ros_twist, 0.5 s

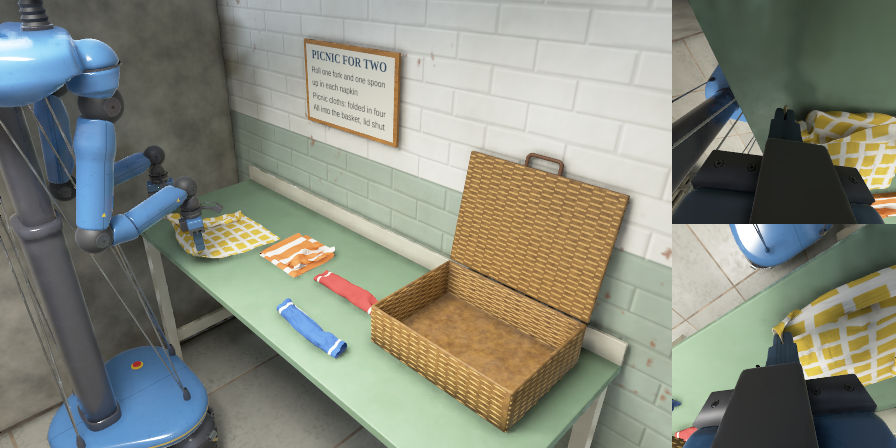R 299 -179 887, 7 0 -100, 33 94 2, 2. L 333 150 896, 0 0 -100, 91 -41 0, 3. Base. Camera -360 -1646 1772, 58 67 -47, 74 -67 -3

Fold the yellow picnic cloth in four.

right_twist: {linear: {x: 0.000, y: 0.000, z: 0.000}, angular: {x: 0.00, y: 0.00, z: 0.00}}
right_gripper: {position: 0.003}
left_twist: {linear: {x: -0.001, y: 0.001, z: -0.003}, angular: {x: 0.00, y: 0.00, z: 0.68}}
left_gripper: {position: 0.004}
cmd_vel: {linear: {x: 0.000, y: 0.000}, angular: {z: 0.000}}
